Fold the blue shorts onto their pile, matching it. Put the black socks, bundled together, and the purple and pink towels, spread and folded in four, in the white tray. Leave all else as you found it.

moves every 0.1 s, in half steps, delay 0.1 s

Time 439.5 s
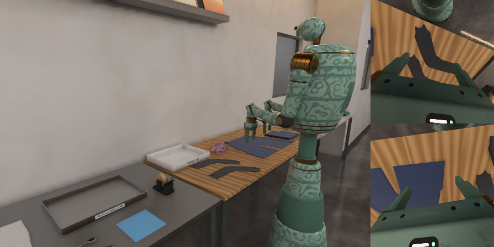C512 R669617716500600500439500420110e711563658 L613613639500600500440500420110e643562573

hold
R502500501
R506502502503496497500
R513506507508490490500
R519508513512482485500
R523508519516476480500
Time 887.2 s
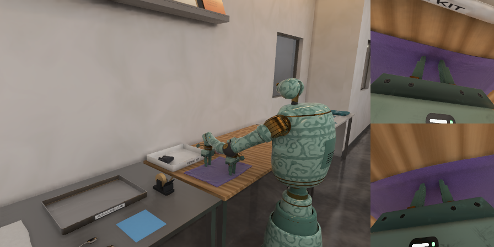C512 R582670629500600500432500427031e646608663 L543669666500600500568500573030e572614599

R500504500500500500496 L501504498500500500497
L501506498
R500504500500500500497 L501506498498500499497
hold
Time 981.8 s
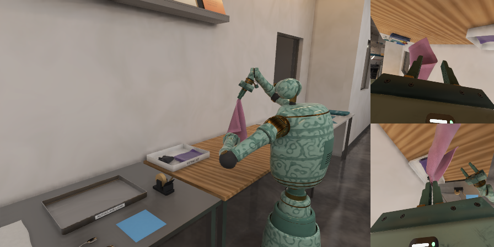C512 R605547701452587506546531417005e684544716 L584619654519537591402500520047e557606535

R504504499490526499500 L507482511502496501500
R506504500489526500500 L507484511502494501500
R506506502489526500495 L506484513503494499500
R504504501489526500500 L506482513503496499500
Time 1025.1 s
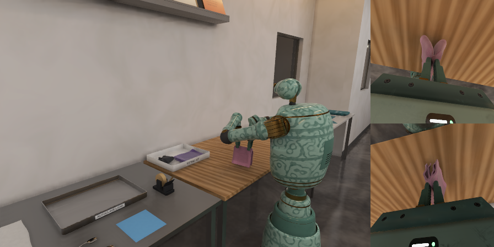C512 R617635655491599508432500427009e664594707 L600635670509599492568500573009e569596609

hold
hold
hold
hold
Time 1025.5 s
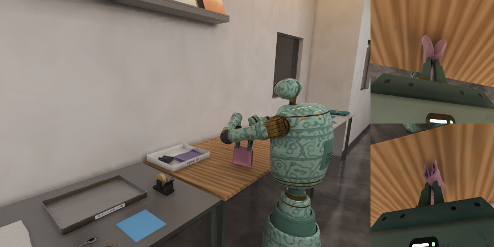C512 R617635655491599508432500427009e664595707 L600635670509599492568500573009e569596609

hold
hold
R499496504501492498500 L495494502501492498500
R494492511503486497500e500502500 L486490504503486499500e496502494
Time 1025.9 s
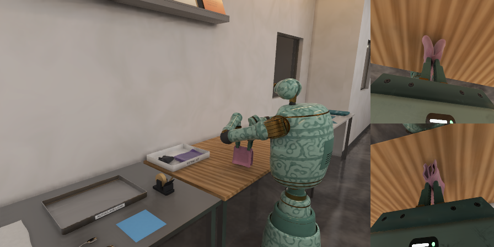C512 R617635655491599508432500426009e664594707 L600635670509599492568500574009e569596609

R490488518505480498500 L479488505505480498500
R488486521506474496500 L475486506505474498500
R487484525506470496500 L474484508505470498500
R484484526508470496500 L474484508506470496500
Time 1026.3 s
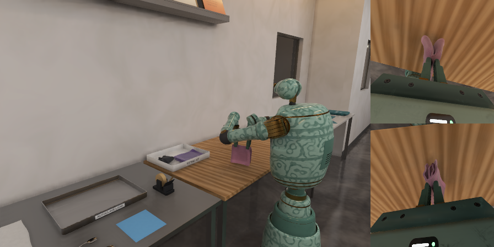C512 R614632659492599510446504416008e664594707 L595632671512599497554496584008e566596606

R484486526508470496500 L472486507508470496500
R482486526507472498500 L474486508507472498500
R482488526507472498500 L475486506507472498500
R484488528508470496500e499490502 L476488507507472498500
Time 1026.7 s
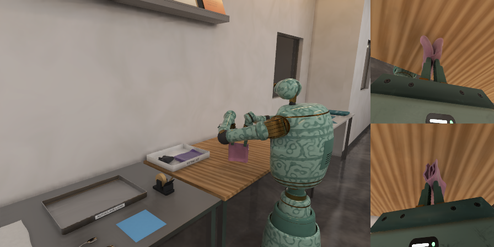C512 R610629665492599513466510407008e664593708 L589629673515599505534490594008e563595603

R482486528507470498500e501492503 L475488506507470498500
R482486528509472499500e501492504 L475486504507470498500
R482488528509472499500e501490504 L477488505506472500500
R480488527507470498500e501494503 L479488505506472500500
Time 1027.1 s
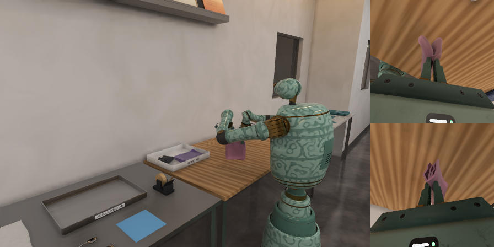C512 R606627671490598517487515402008e664591708 L583626674514598513512485598008e561594600

R480486527508470501500e503496503 L479486505508472501500
R480486527508472501500e503496503 L479486505508472501500
R477486528508472501500e502502501 L479488505508470501500
R477488528508470501500 L481488506508470501500
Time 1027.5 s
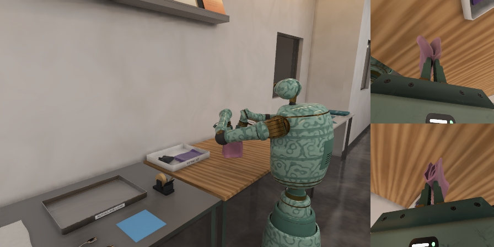C512 R601624678486597519509521403008e665590709 L578624676510597521491479597008e559594597

R477488528508470501500 L481488506506470500500
R477486528508472503500 L481486506506470502500
R475486527508470503500e501512496 L483486505508472503500e498500495
R475488527508470503500e500504500 L483486505508472503500
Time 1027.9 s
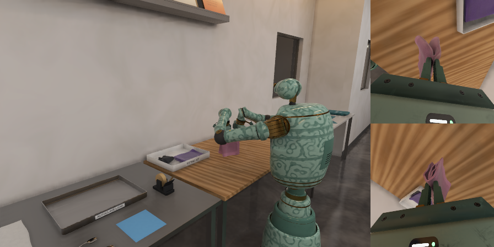C512 R596621684481596521529526408008e665593708 L574621677504596528470474592008e558593595

R474488525508470503500 L483486507508470503500
R474486527507472505500 L483488507507470505500
R474486527507472505500 L483488507507472505500
R472486524509470505500 L485486505505472504500
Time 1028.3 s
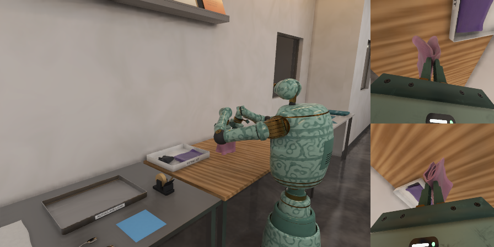C512 R590619691474594520548531418008e664596707 L570618679494594533451469581008e557592595

R472486524509470505500 L487486506505472504500
R474488525507472505500 L487488508507472505500
R479490518505478504500 L489490507505478504500
R485492512503484503500 L492492504503484503500
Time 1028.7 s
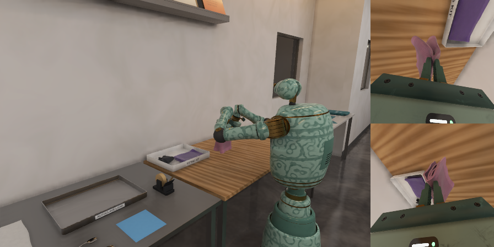C512 R584616696467593518563536431008e663598705 L567616680485592535436464568008e557589596

R494494506
hold
hold
hold
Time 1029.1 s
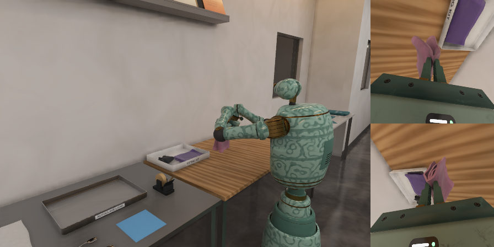C512 R582615697465592517566537435008e663599704 L566615681482592535434463565008e557589596

R502500501502498501500 B501501500
B503504500
B506508500
B510512500
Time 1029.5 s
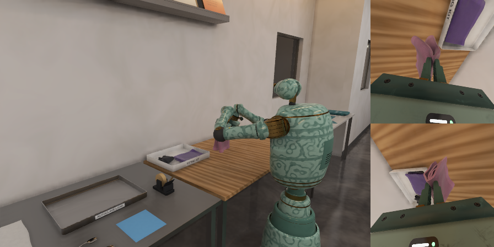C512 R581615697464592517566538435008e661599704 L565615681482592535434463565008e554589596

B514517500
B517520499
B518522499
R501498498 B520525500
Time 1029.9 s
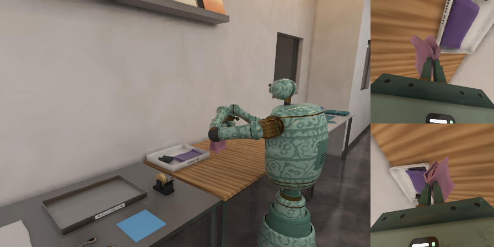C512 R571616696464592518566538435008e650599703 L555615680482592535434463565008e543589595

B521526500
B522527499
B522527499
B520525499
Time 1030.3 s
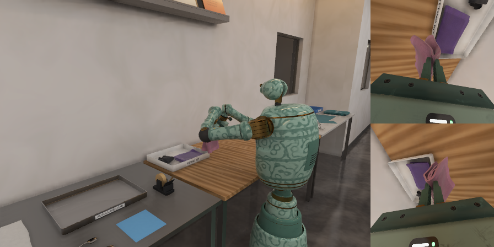C512 R556615694465592518566538435008e635599701 L540615678482592535434463565008e528589593

B518523500
B517520500
B514517500
B511514500
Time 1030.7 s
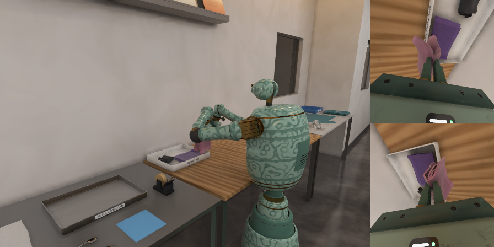C512 R543615693465592518566538435008e623599700 L527615677482592535434463565008e516589592

B508510500
hold
hold
hold
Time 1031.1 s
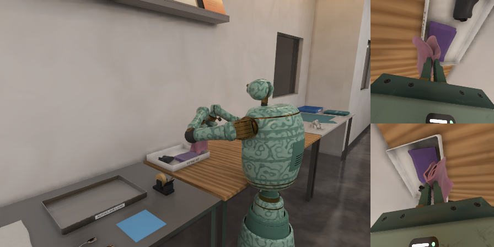C512 R539616692465592518566538435008e620599699 L523615676483592535434463565008e513589592

hold
hold
hold
hold
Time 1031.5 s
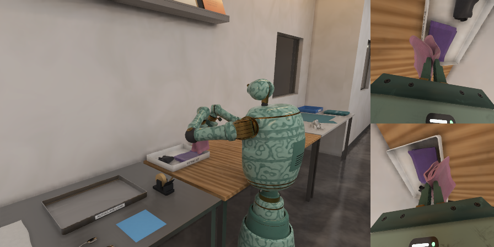C512 R539616692465592518566538435008e620599699 L523615676482592535434463565008e513589592

hold
hold
hold
hold
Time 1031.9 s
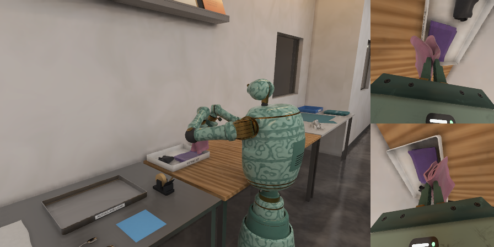C512 R539615692465592518566538435008e620599699 L523615676482592535434463565008e513589592

hold
hold
hold
hold
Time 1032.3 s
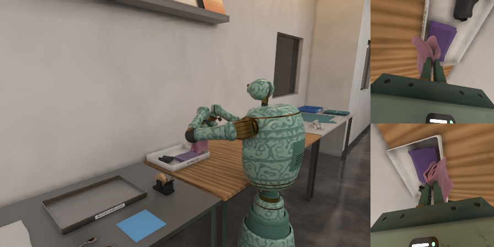C512 R539615692465592518566538435008e620599699 L523615676482592535434463565008e513589592

hold
hold
hold
hold
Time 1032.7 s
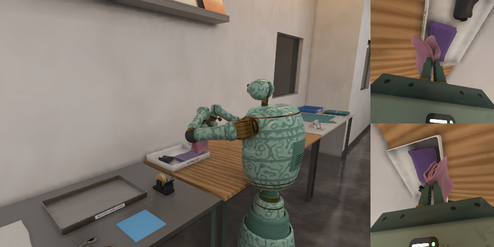C512 R539615692465592518566538435008e620599699 L523615676482592535434463565008e513589592

hold
R488498509503500503500 L488498509503500503500
R476498521506500506500 L476498521506500506500
R461498533510498508500 L463500534509498510500
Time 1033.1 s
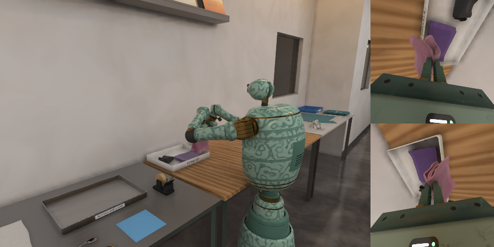C512 R538615694463591519565540435008e619599698 L521615678481591536435461565008e514589592

R452500540513498511500 L452500540511498512500
R449500543514500514500 L449500543512500513500
R451500544514500515500 L451500544514500514500
R451498544514498515500 L451502544514500514500
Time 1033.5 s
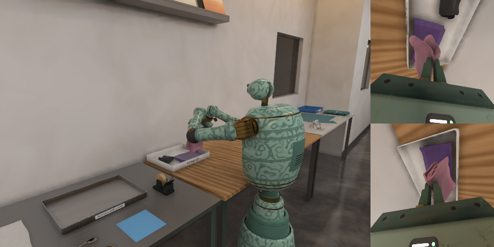C512 R527616703457586526562549439008e616599695 L511616687474586543438451561008e516591595

R451500542514498514500 L451502542514500514500
R453502543514500514500 L453504543514500514500
R453504543514500515500 L455506543516500514500
R455508543514500515500 L457510544516500516500
